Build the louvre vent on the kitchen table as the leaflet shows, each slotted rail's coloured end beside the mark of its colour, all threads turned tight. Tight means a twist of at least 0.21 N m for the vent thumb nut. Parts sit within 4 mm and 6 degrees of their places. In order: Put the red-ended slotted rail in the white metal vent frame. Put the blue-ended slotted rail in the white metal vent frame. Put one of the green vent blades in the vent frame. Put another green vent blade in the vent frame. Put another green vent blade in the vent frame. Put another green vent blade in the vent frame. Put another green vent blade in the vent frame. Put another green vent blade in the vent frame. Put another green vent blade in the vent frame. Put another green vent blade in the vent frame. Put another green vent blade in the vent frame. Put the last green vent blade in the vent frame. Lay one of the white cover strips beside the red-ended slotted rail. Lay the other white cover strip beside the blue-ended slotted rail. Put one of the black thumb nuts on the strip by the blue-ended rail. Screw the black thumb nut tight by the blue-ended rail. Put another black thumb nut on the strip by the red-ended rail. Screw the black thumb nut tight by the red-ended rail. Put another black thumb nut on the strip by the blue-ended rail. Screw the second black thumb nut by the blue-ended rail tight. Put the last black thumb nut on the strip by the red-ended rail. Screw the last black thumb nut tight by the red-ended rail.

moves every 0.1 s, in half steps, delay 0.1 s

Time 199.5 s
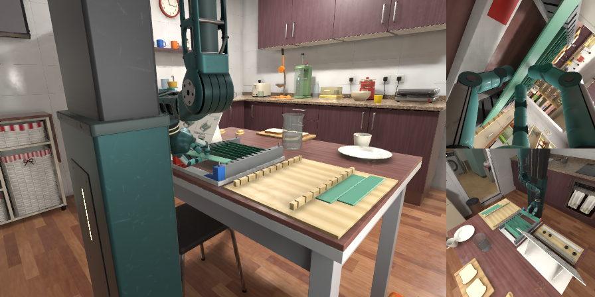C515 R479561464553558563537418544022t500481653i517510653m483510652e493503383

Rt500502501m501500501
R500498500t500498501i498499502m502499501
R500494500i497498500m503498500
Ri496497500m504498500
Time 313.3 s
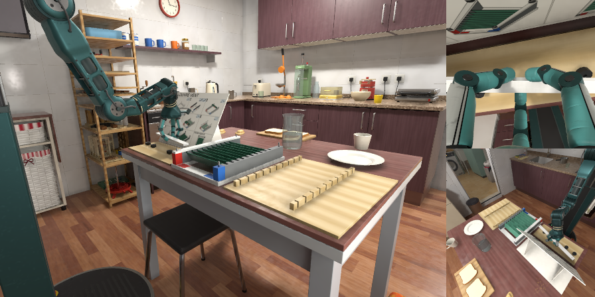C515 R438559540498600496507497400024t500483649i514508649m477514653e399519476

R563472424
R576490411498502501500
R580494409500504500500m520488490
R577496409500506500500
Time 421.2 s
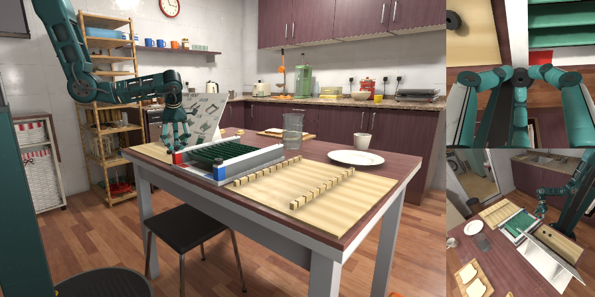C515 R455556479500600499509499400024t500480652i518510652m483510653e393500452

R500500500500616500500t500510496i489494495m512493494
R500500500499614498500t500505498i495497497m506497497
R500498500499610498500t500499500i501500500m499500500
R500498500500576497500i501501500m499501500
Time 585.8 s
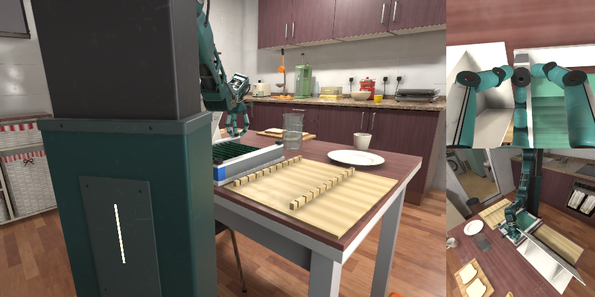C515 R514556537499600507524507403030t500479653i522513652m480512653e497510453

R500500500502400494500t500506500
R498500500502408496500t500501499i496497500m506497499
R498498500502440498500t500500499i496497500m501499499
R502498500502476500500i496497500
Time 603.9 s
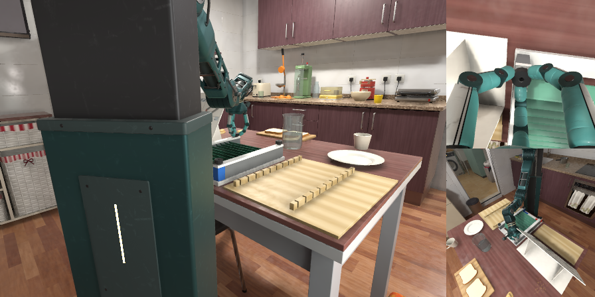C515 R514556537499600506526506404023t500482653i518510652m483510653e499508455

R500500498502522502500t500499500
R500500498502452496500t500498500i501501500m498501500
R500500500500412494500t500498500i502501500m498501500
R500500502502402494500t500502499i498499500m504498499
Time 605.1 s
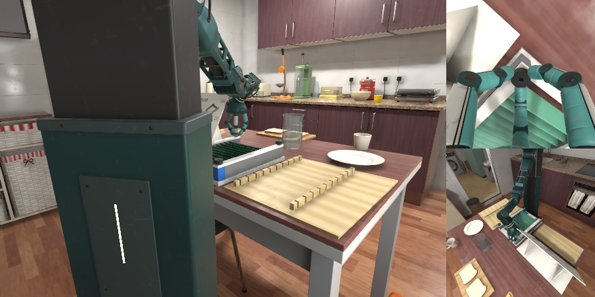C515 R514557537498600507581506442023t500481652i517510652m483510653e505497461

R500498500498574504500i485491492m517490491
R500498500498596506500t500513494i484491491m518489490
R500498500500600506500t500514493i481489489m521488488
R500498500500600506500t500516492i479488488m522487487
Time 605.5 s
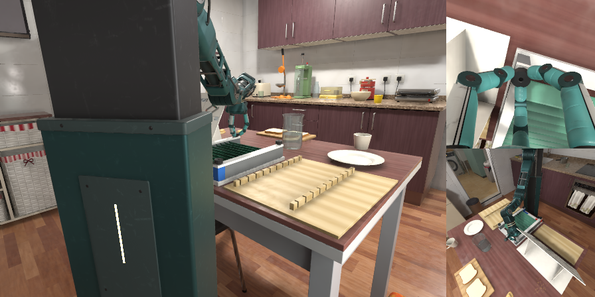C515 R514557537498600506542506409022t500481652i517510652m483510652e501506456

R500498500500594506500t500517491i479488487m523487486
R500498502500562504500
hold
hold
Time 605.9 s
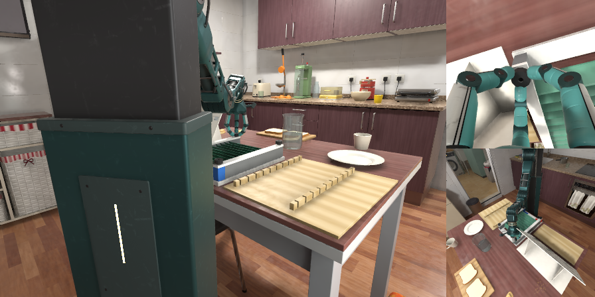C515 R514557537498600507491506401021t500481652i517510652m483510652e495511453

hold
Rt500509496i489494494m512493494
Rt500499500i499500500m501500500
Ri501500500m499500500
Rt500498500i501501500m499501500
Rt500498499i501501499m499500499
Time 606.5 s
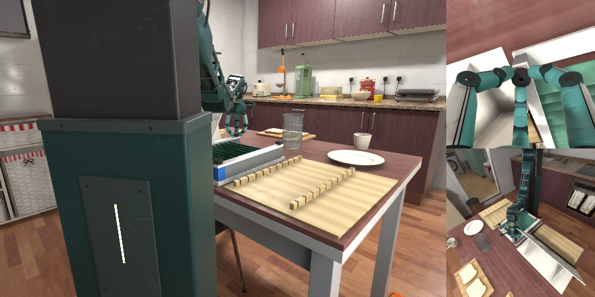C515 R514556537499600507491507401025t500480652i518510652m481511653e495511453

Rt500497500i502501500m499501499
Rt500498500i502501500
hold
R500500498500480500500t500499500m499501500
R500500498500444496500
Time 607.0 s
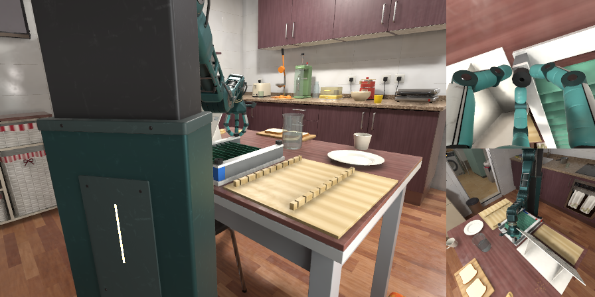C515 R514556537499600507490507401030t500477652i520512652m480512652e495511453

R500500498502414494500t500498500
R500502500502402494500t500499501i501500500
R502500500502400494500
R502500500502400494500
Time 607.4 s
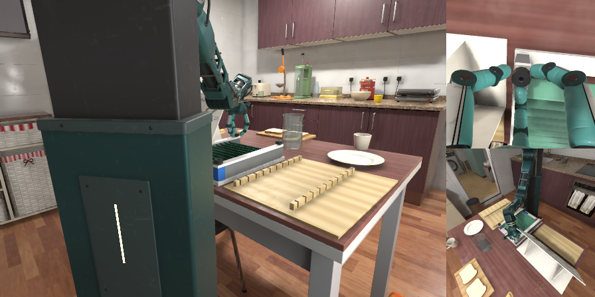C515 R514556537499600507540507409032t500476652i521512652m479512653e500508455

R500498500502422496500
R500498502502460500500
R500498500500488500500
hold
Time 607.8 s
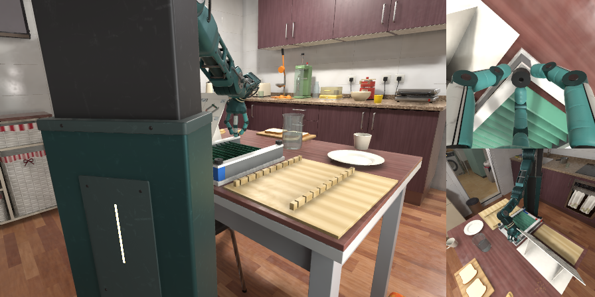C515 R514556537498600507581506441032t500476653i521512652m479512653e505497461

Rt500506500i496498500m504497500
hold
Rt500506500m504497500
Rt500501500i496498500m501500500
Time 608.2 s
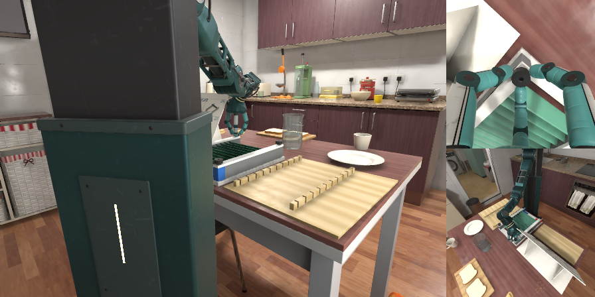C515 R514556537498600507581505442026t500480653i519511652m481511653e505497461

Rt500505498i495497498m506496497
Rt500512494i487492493m515491492
Rt500517491i481489488m521488488
Rt500514493i485491491m517490491
R500500500500522502500i484491491
R502500500498558504500t500515493i482490490m519489489
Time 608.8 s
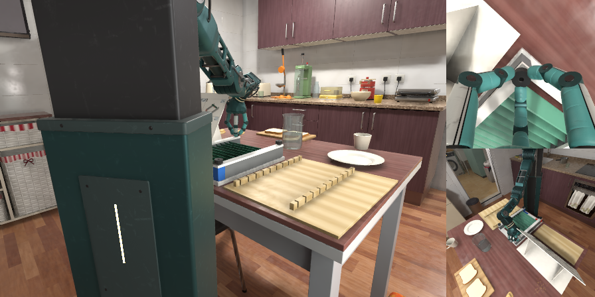C515 R514556537498600507581505442022t500482652i517510652m483510652e505497461

R502500500498586506500t500517492i480488488m522487487
R500500500498598506500t500518491i479488487m523487486
R500500500500600506500m522487487
R500500500500602506500
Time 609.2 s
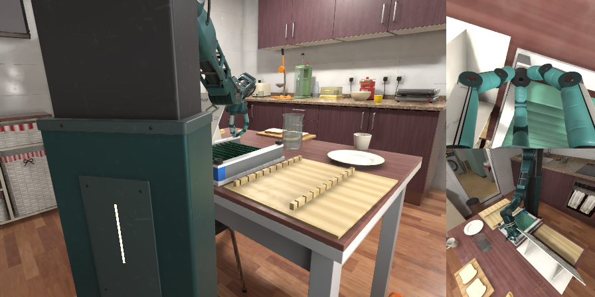C515 R514556537498600506543506410021t500482652i517510651m483510652e500507456

R500500500500582504500
R498500498500544502500
hold
hold
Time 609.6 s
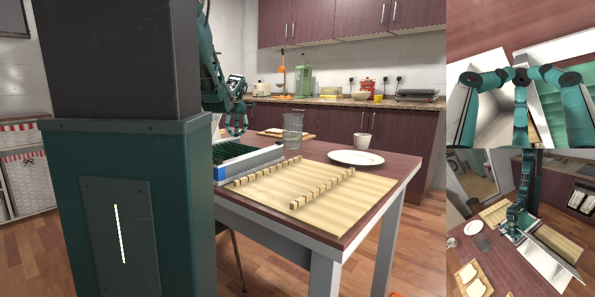C515 R514556537499600507491507401021t500483652i517510651m483510652e495512453

hold
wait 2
R498502496
hold
hold
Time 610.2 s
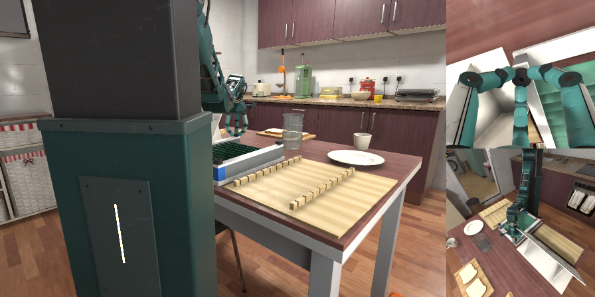C515 R514556537499600507491507401021t500483652i517510651m483510652e495512453

Rt500513494i484491492m517490491
Rt500504498i494497497m506497497
Rt500499500i501500500m499500500
Rt500499500m499501500
Rt500499500i501501500m498501500
Rt500499500i501501500m498501500
Rt500494499i505503500m495503500
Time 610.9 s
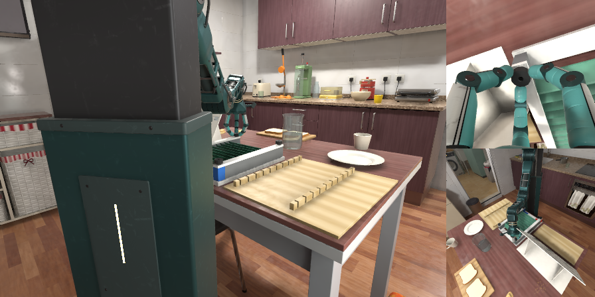C515 R514556536499600507490507401026t500479653i519511652m482511652e495512452

Rt500492499i507504500m495503500
Ri505503500
Rt500497500i502501500
hold
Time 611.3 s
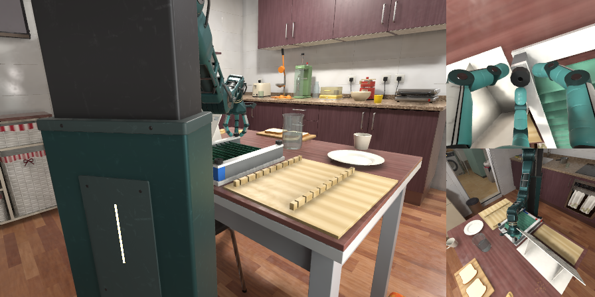C515 R514557536499600507490507401038t500472652i524514652m477513652e495512452

Rt500501501i499500501
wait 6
R500498502
hold
hold
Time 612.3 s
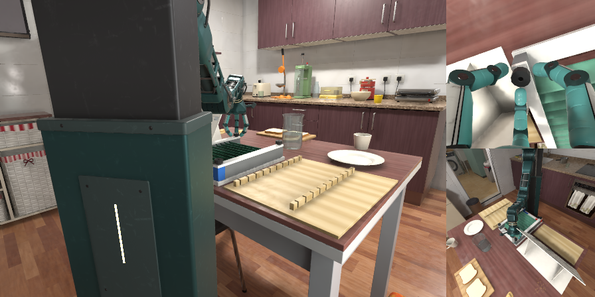C515 R514556537499600507490507401039t500472653i524514653m476514652e495512452

hold
R502488498
R506474494
R524466482
R543462467t500498500i502501500m498501501
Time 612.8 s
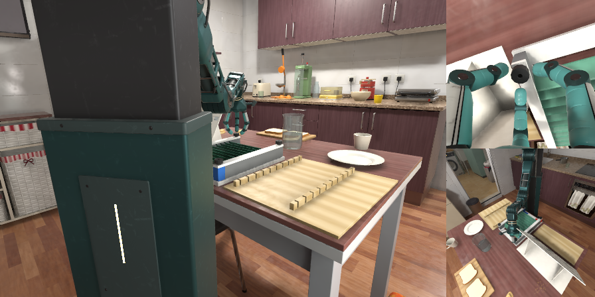C515 R515553536499600507490507401039t500472653i524514653m476514652e495512453

R553450457t500492500i507504500m493504501
R553432453t500490500i509505500m491505500
R549422451
R547420451
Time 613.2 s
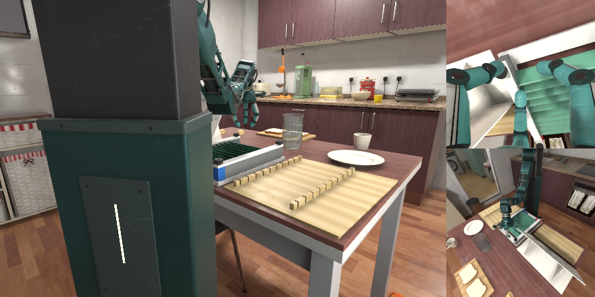C515 R525542527499600508490508401054t500464653i530518653m470517653e500513450

R543422453
R539428457
R529446469
R520466480
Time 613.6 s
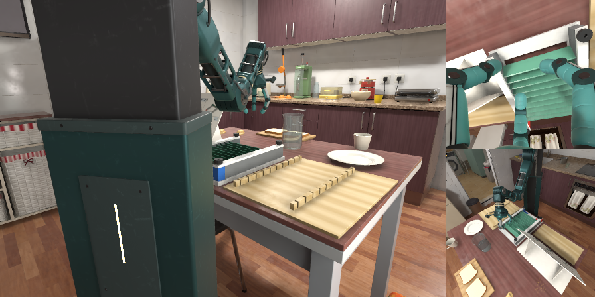C515 R534526518499600508490508401059t500462653i533519653m467519652e507510449

R510484490
R502494498498500500500
hold
hold
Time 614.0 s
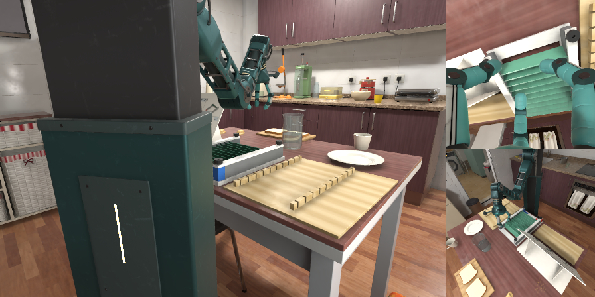C515 R536523516499600507490507401059t500462653i533519653m467519652e510508450

hold
hold
hold
R500500500
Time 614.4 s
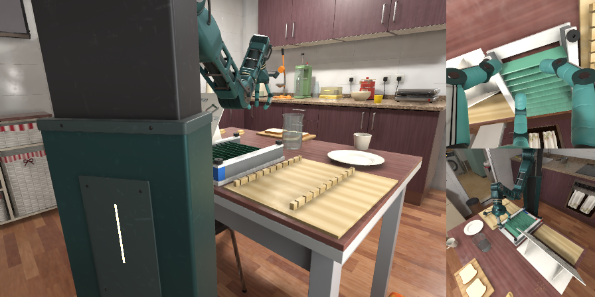C515 R536523516499600507490507401059t500462653i533519653m467519652e509508450

hold
hold
hold
hold
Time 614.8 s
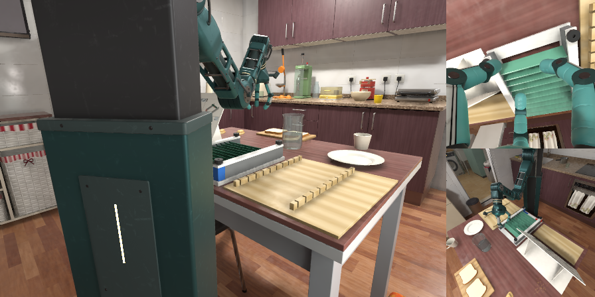C515 R536523516499600507490507401059t500462653i533519653m467519652e509508450

done
